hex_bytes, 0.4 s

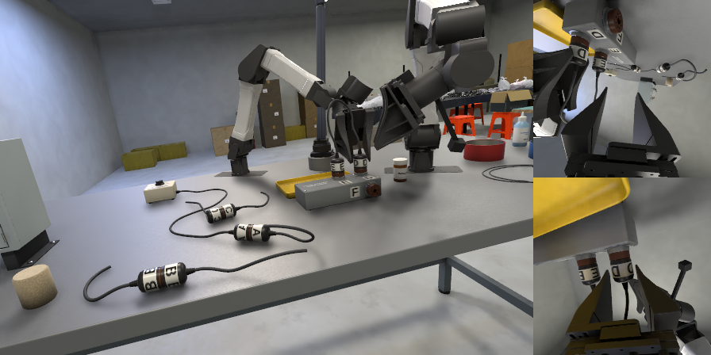R 210 161 685, -3 40 -92, 100 0 -3, 43. L 223 110 585, -82 50 27, -31 0 -95, 47. Camera 250, -3 26 97, 99 12 0

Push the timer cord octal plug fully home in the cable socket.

84B81065D7FB8048136F9800800800800800800609
